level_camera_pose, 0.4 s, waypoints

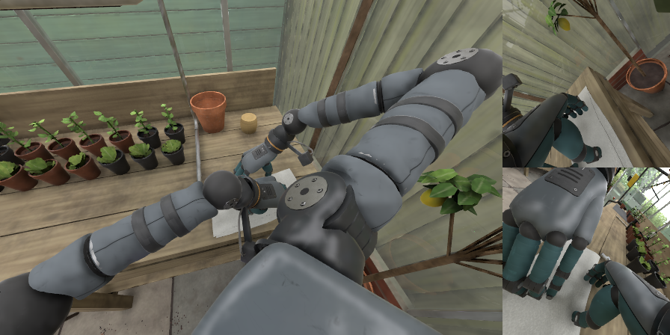R 11 443 308, -1 100 0, -95 -1 -32, 62, tips 15 8 124, 21 85 125, 4 86 125, -13 86 121, -27 84 111. L 41 423 210, -8 97 25, -96 -1 -30, 72, tips 15 -3 124, 21 -91 125, 4 -91 125, -13 -91 122, -28 -92 108. Camera 467, 0 77 64, 100 0 0
R503611327499600500405499468062t500500500i500500500m500500500r500500500l500500500 L510606303492597525404499470072t500500500i500500500m500500500r500500500l500500500

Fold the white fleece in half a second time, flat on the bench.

R503614327499600500405499468062r499501501l500503499 L510606302i500499500
